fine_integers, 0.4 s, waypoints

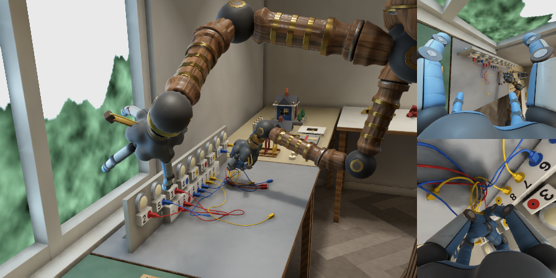R 753 -364 83, 61 -21 -77, 73 -23 64, 0, tips 0 18 151, 8 -1 175, 0 -24 110, -18 1 179. L 704 455 439, 61 -61 -51, 56 -13 82, 195, tips 0 110 179, 110 0 179, 0 -110 179, -110 0 179. Base. Camera 186 1275 747, 37 -88 -29, -93 -38 -3
75274,-36378,8310,20380,14812,5257,0,0,1842,15075,803,-91,17482,1,-2436,10953,-1832,86,17909,70387,45472,43886,18085,11024,2828,19540,0,10972,17885,10980,1,17880,0,-10981,17880,-10983,2,17879,0,0,0

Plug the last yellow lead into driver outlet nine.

78304,-37167,5863,18124,18156,6525,0,0,2243,14667,-852,85,16327,1,-2621,11374,-13,-42,16838,70339,45490,43911,18104,11005,2824,19540,0,10972,17885,10980,1,17880,0,-10981,17880,-10985,2,17878,-4,-1,0
